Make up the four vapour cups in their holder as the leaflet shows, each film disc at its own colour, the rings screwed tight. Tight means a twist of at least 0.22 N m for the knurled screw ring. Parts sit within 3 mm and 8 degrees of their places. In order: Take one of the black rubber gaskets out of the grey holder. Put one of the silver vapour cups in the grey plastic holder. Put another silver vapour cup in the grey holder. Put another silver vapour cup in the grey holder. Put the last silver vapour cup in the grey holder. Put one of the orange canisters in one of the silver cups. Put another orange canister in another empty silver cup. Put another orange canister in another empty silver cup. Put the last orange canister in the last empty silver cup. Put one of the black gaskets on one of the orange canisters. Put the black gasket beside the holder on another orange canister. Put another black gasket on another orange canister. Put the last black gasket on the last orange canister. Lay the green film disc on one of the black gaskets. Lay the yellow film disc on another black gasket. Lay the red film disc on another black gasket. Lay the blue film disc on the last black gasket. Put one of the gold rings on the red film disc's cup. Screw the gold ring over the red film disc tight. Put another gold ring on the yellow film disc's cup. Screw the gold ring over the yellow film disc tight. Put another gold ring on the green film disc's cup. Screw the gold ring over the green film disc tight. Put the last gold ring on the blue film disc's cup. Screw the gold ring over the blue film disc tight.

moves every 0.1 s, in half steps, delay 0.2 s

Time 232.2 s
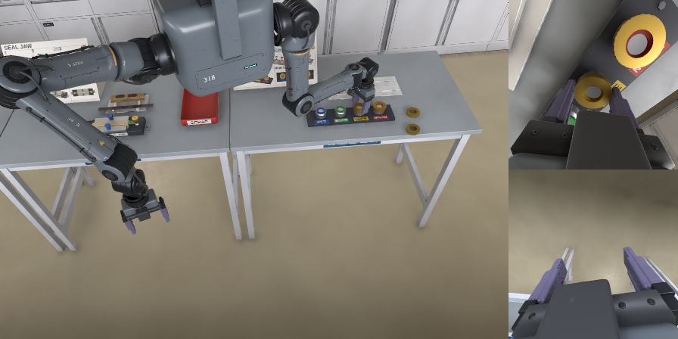C550 R408755413500600500407500464094e360632432 L606807587499600500539500408056e531747537

L502502499500602500500
L502502499500600500500
L502502499500600500500
L502502499500602500500
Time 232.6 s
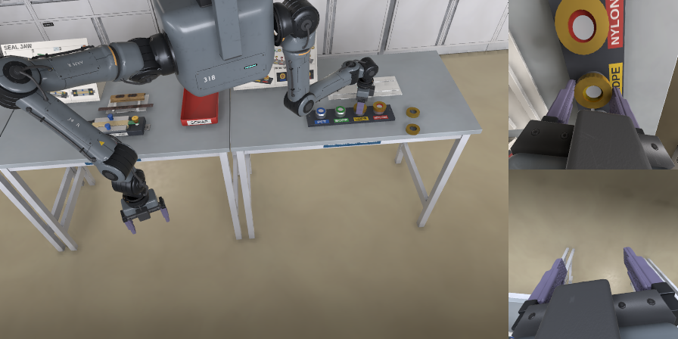C550 R408755413500600500407500464094e360632432 L606807587500600500463500407056e532747537

L502502499500602500500
L502502499500602500500
L501502498500600500500e520496521
L499502498500600500500
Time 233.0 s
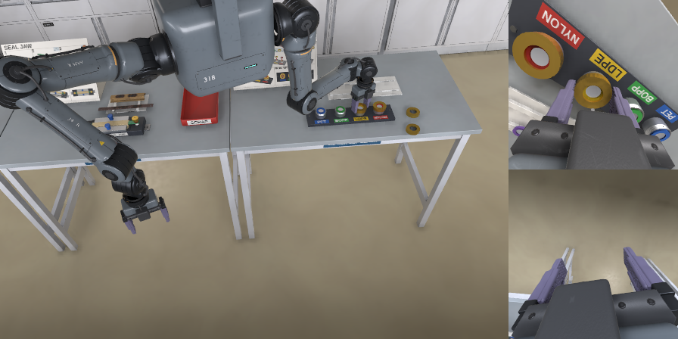C550 R408755413500600500407500464094e360632432 L606807587500600500408500460056e535746539

L500502500500602500500e515496517
L500502500500596500500e506498507
L499502498500572500500e498498501
L499502498500550500500
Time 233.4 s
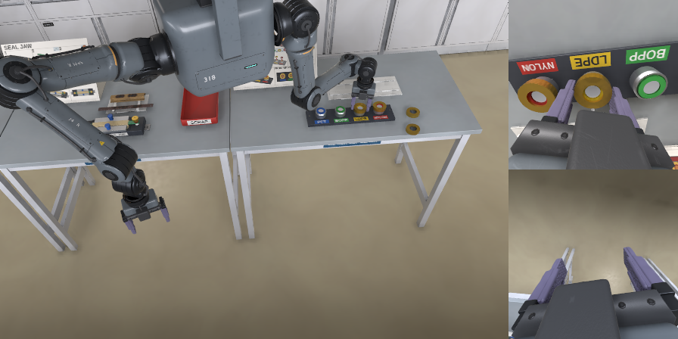C550 R408755413500600500407500464094e360632432 L606807587500600500406500535056e539746543

L502500499500528500500
L502500499
hold
hold
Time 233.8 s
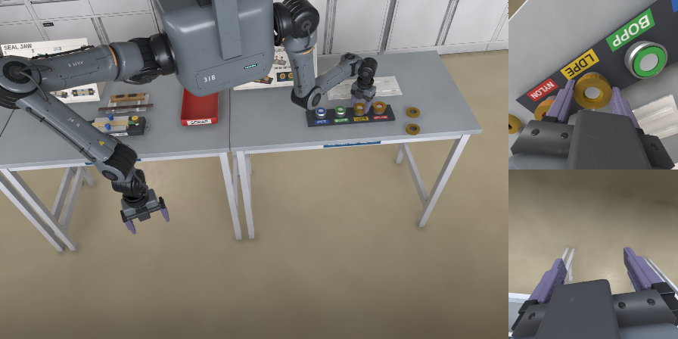C550 R408755413500600500407500464094e360632432 L606807587500600501427499568057e539746543

L502500499500522500500e497500497
L502500499500542500500
L500500500499538498500
L502500499498526499500
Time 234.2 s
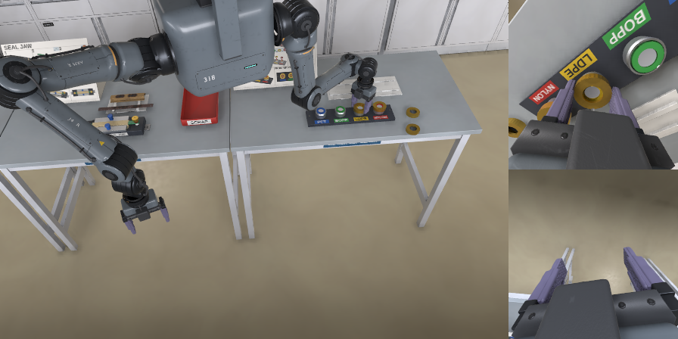C550 R408755413500600500407500464094e360632432 L606807587499600500434499575056e539746543

hold
L502500499500508500500
hold
hold
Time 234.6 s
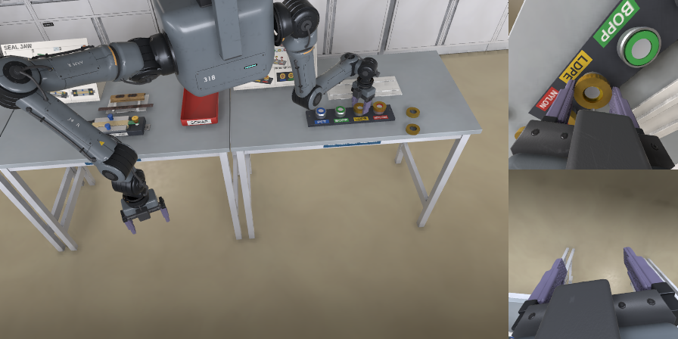C550 R408755413500600500407500464094e360632432 L606807587500600500445500583056e540746543

L502500499500506500514
L500500500500506500512
hold
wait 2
L500500500
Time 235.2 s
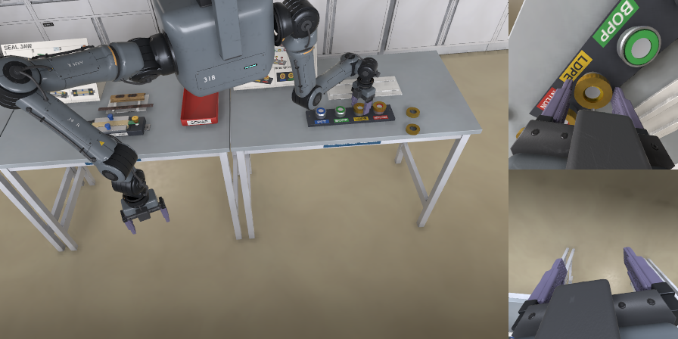C550 R408755413500600500407500464094e360632432 L606807587500600500446500584070e540746544

hold
hold
hold
hold
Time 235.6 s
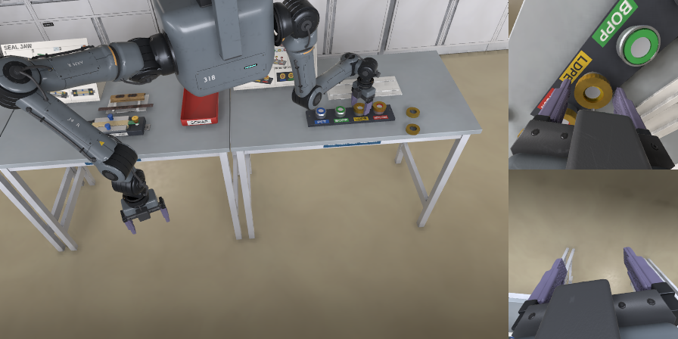C550 R408755413500600500407500464094e360632432 L606807587500600500447500585068e540746544

hold
L502480499499472498500
L508460500499440498500e517500448
L538454496499416498500e521498465
L565456497501400498500e524496497
L586470497501394498500
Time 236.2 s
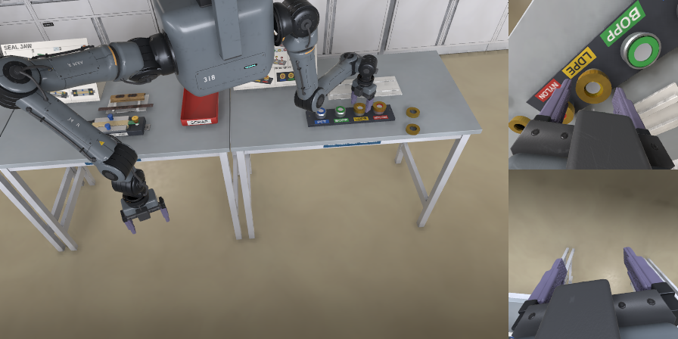C550 R408755413500600500407500464094e360632432 L607803587501600500430501571068e542745538

L594488495499392496500
L596500494499392496500
L596502494498392494500
L598502494498392494500
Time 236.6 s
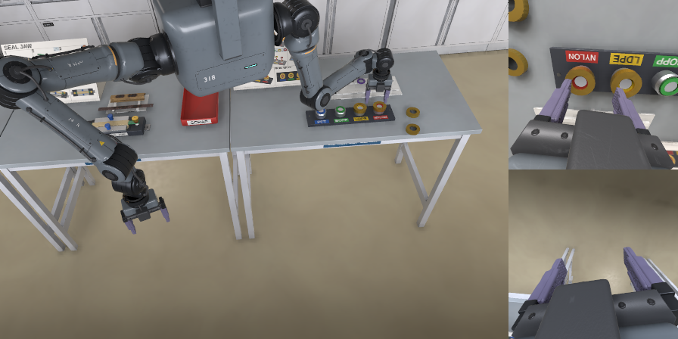C550 R408755413500600500407500464094e360632432 L624797586502600501400502500068e548744542

L596504494496392495500
L596510494496392493500
L594516495496392493500
L585528493496392493500
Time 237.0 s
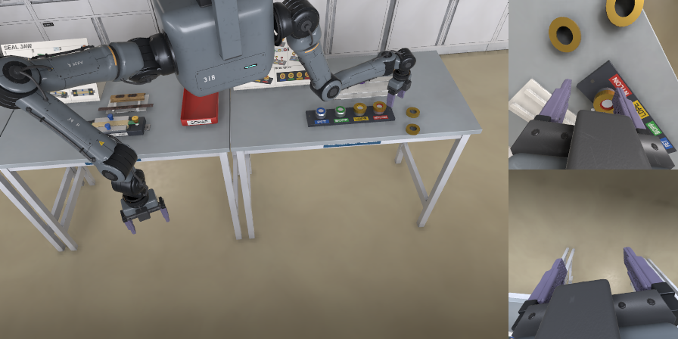C550 R408755413500600500407500464094e360632432 L645797585504600502432504426068e560740550

L571536495496396493500
L545538498496410495500
L520534499496432495500
L506522498497462497500
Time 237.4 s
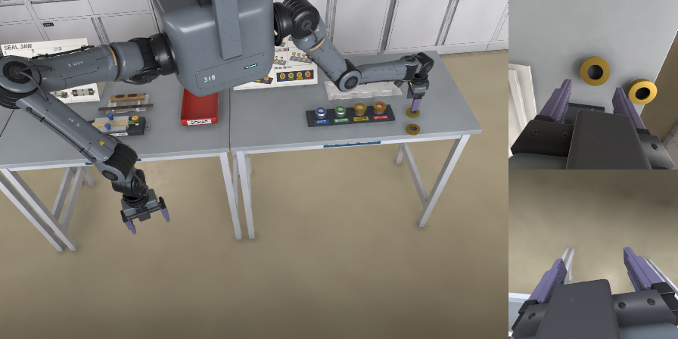C550 R408755413500600500407500464094e360632432 L663803585507600503508502400068e577730551

hold
hold
L500520500
L498540501
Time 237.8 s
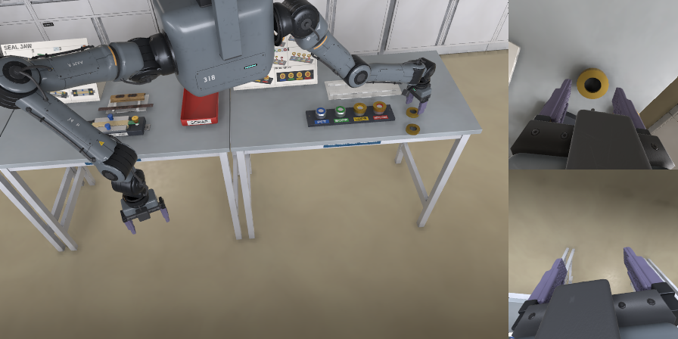C550 R408755413500600500407500464094e360632432 L666808585508600503540500408068e582726549

L500538500
L500526500
L500514500
L500506500
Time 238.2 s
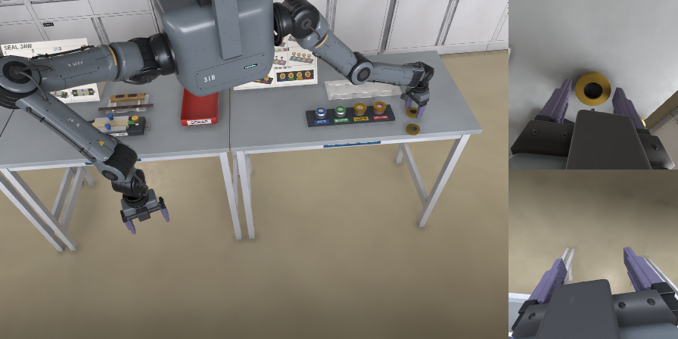C550 R408755413500600500407500464094e360632432 L666814585508600503540500408068e585724551

hold
hold
L500498500500500500483
hold
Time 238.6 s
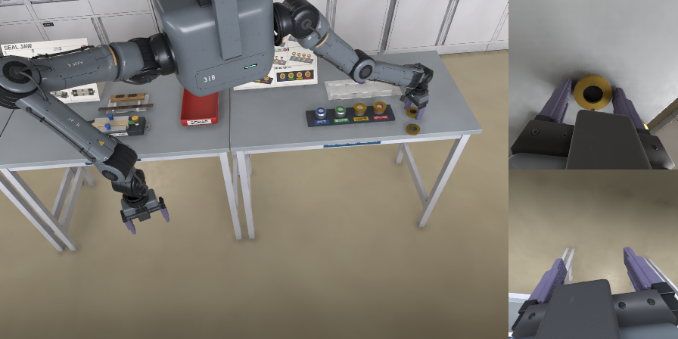C550 R408755413500600500407500464094e360632432 L666816585508600504539500408068e586722552

L500500500
hold
hold
hold
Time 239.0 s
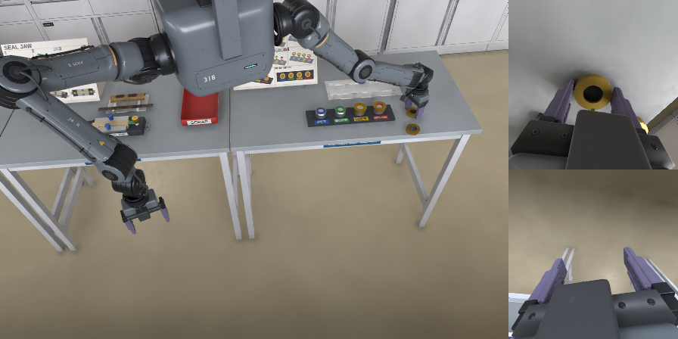C550 R408755413500600500407500464094e360632432 L666816585508600504539500408057e586723552

L500498500500496500492
L496482501498474501500
L490460503494448502500
L472444506492426502500
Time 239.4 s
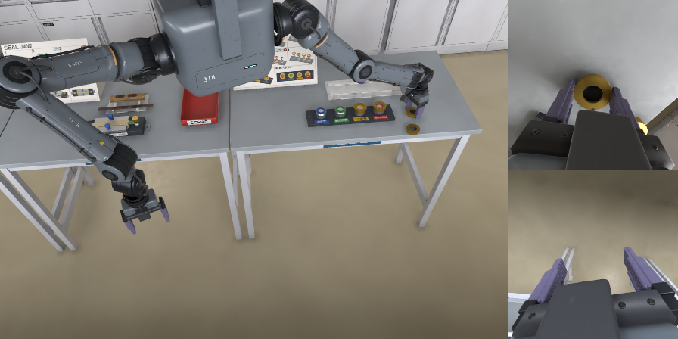C550 R408755413500600500407500464094e360632432 L666815585508600504543500410057e586723551

L451436511492408502500
L430446515493400504500
L418460518495400505500
L412474520495400505500
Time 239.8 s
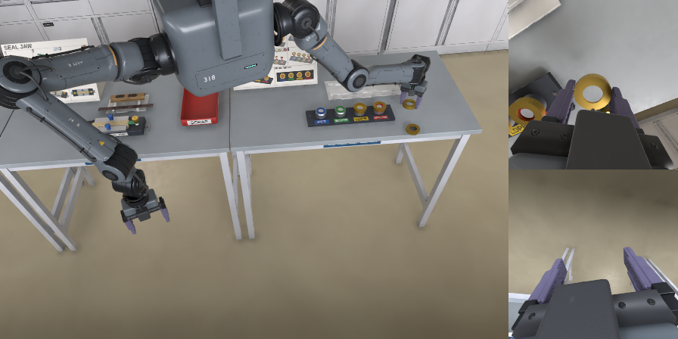C550 R408755413500600500407500464094e360632432 L658803586506600502586496450057e580729546

L408486521495398505500
L407494524496398507500
L409498523496400507500e434524545
L409500523498400507500e411528547
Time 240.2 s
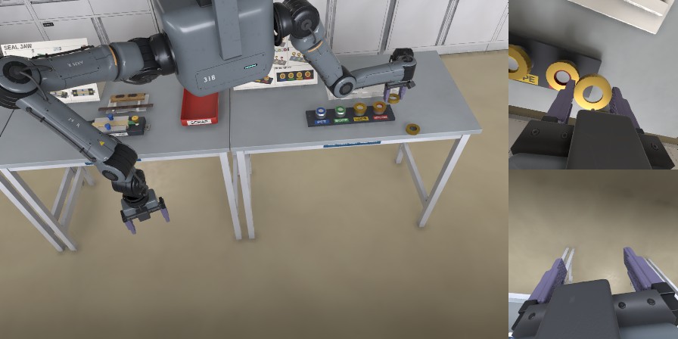C550 R408755413500600500407500464094e360632432 L638798590502600501597498524057e570735547

L403502525500400508500e406524542
L405502524500400506500e410518533
L408502521502398506500e415516521
L412504520502400508500e422510511
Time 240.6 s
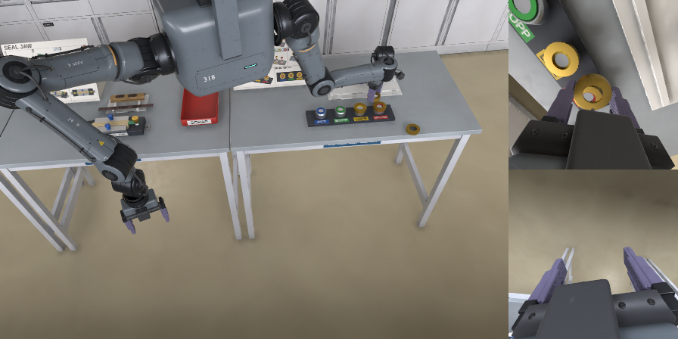C550 R408755413500600500407500464094e360632432 L618798595497600499553502584057e553740556

L420506520502402508500e438506507
L442506516504416507500e457504502
L463508508504436507500e475502501
L482504503501464504500
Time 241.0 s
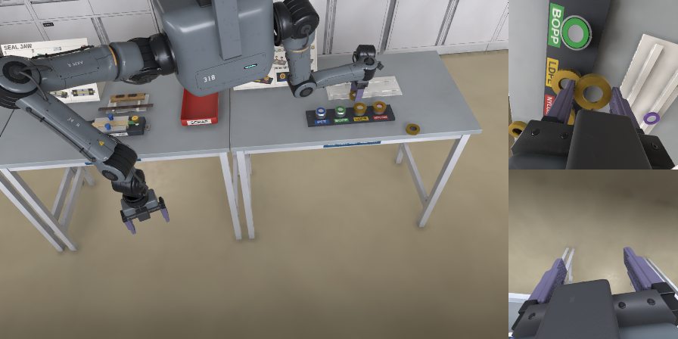C550 R408755413500600500407500464094e360632432 L600799599494600497482502598057e536743558

L494502502
L501500502
hold
B501500501
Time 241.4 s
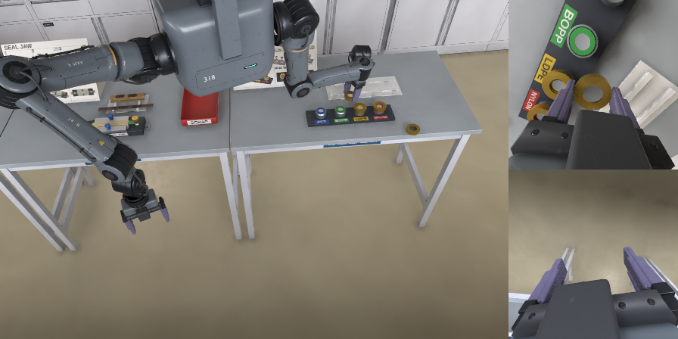C550 R408755413500600500407500464094e360632432 L596800600492600496460500592057e533743558

B508497506
B521492516
L500500494500500500500 B536488526
B547485534
B551484537
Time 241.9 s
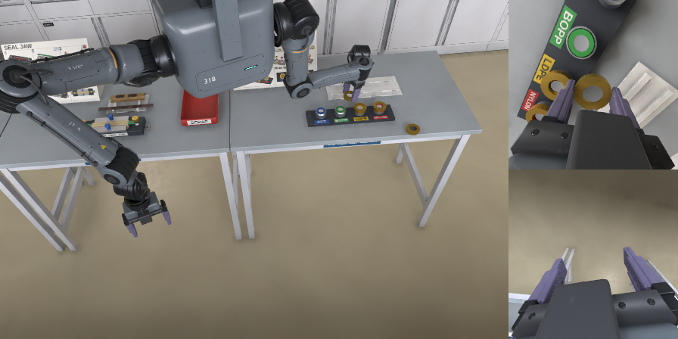C550 R411755408500600500408500462094e362632425 L595799599492600496459500591057e532743555

B549484536
B542486531
B531490523
B516495512
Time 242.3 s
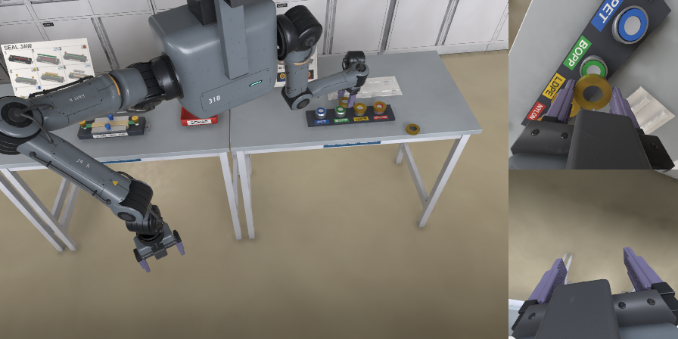C550 R425755379500600500412500452094e375632392 L588800589492600495449500586057e530743540

hold
hold
hold
hold
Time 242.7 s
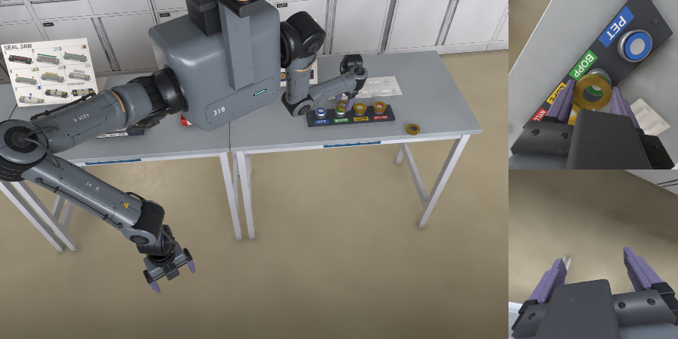C550 R432755368500600500414500448094e382632379 L585800585493600495445500584057e529743533

hold
hold
L494504503
L490510505
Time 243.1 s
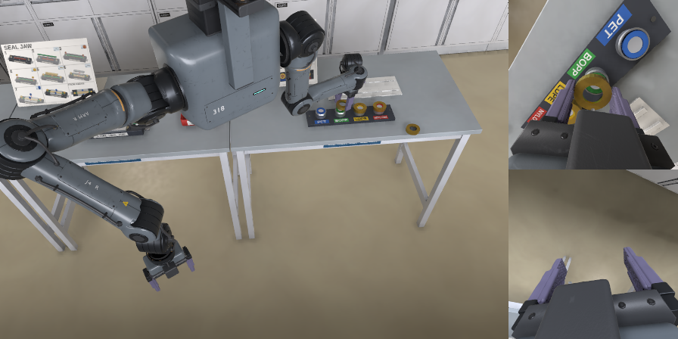C550 R432755369500600500414500448094e382632380 L585800586493600495445500584057e529743534

L492518505
L498522502
L502522500
L500518500
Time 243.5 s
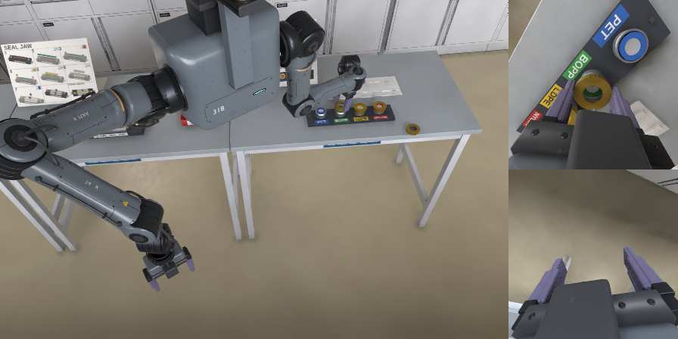C550 R432755369500600500414500448094e382632380 L584803587493600495445500584057e531744532

L500510500
L498508500
hold
L500502498
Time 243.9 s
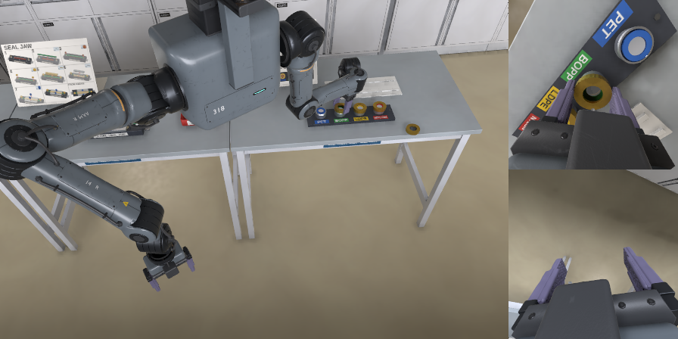C550 R432755369500600500414500448094e382632380 L584805587492600496445499584057e534744530

hold
hold
L500500500
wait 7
L500500500500500500514
L500500500500500500510
hold
hold
hold
